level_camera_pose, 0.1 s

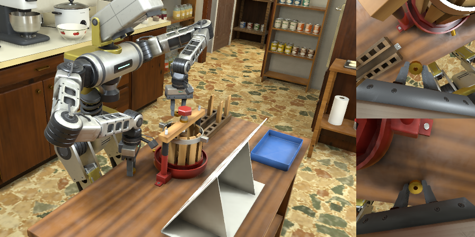R -123 747 1078, -1 100 0, -11 0 -99, 33. L 41 627 1352, 0 100 1, -97 0 -25, 33. Base. Camera 764, 3 44 90, 100 -7 0
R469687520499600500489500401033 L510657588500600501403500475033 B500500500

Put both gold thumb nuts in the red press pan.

R469688520500600500489500401023 L510667588500600500403500522000
